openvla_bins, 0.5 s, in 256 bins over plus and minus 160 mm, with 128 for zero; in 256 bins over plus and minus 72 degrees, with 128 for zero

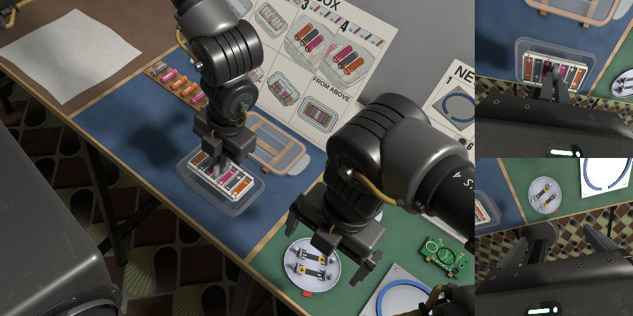R 131 145 709, -8 59 80, 76 56 -33, 110. L -32 13 902, -9 59 80, 77 56 -32, 7. Camera 825, 9 -59 -81

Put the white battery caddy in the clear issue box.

128 128 128 128 128 128 255 127 133 135 128 128 128 0
